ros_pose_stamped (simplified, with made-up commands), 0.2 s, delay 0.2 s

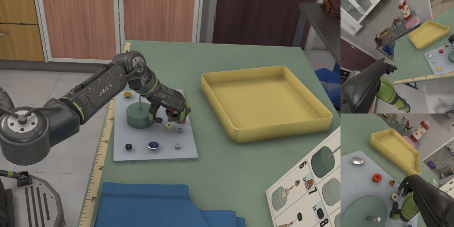R 565 -330 29, 1 0 -100, 99 -16 1, 21, tips 16 22 106, 17 72 108, 6 43 75, -10 40 66, -21 39 59. L 427 35 319, 0 0 -100, -100 0 0, 96, tips 15 12 123, 21 -106 124, 4 -106 125, -13 -107 122, -28 -104 102. Base. Camera 241 -1106 674, 31 75 -59, 93 -36 4
right_pose: {position: {x: 0.5649, y: -0.3303, z: 0.0293}, orientation: {x: 0.761, y: 0.649, z: 0.002, w: 0.004}}
right_gripper: {position: 0.0205}
right_thumb: {thumb_x: 0.0164, thumb_y: 0.0220, thumb_z: 0.1064}
right_index: {index_x: 0.0166, index_y: 0.0719, index_z: 0.1077}
right_middle: {middle_x: 0.0060, middle_y: 0.0432, middle_z: 0.0745}
right_ring: {ring_x: -0.0100, ring_y: 0.0402, ring_z: 0.0659}
right_little: {little_x: -0.0214, little_y: 0.0391, little_z: 0.0593}
left_pose: {position: {x: 0.4267, y: 0.0350, z: 0.3195}, orientation: {x: 0.708, y: -0.707, z: -0.001, w: 0.000}}
left_gripper: {position: 0.0960}
left_thumb: {thumb_x: 0.0150, thumb_y: 0.0120, thumb_z: 0.1231}
left_index: {index_x: 0.0211, index_y: -0.1057, index_z: 0.1242}
left_middle: {middle_x: 0.0040, middle_y: -0.1062, middle_z: 0.1253}
left_ring: {ring_x: -0.0125, ring_y: -0.1069, ring_z: 0.1215}
left_little: {little_x: -0.0281, little_y: -0.1044, little_z: 0.1022}
base: {forward: 0.0000, left: 0.0000, turn_left: 0.000}

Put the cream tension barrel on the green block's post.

right_pose: {position: {x: 0.5648, y: -0.3307, z: 0.0249}, orientation: {x: 0.760, y: 0.649, z: 0.002, w: 0.004}}
right_gripper: {position: 0.0204}
right_thumb: {thumb_x: 0.0163, thumb_y: 0.0218, thumb_z: 0.1065}
right_index: {index_x: 0.0166, index_y: 0.0718, index_z: 0.1073}
right_middle: {middle_x: 0.0060, middle_y: 0.0433, middle_z: 0.0746}
right_little: {little_x: -0.0211, little_y: 0.0391, little_z: 0.0594}
left_pose: {position: {x: 0.4256, y: 0.0358, z: 0.3205}, orientation: {x: 0.708, y: -0.707, z: 0.000, w: 0.001}}
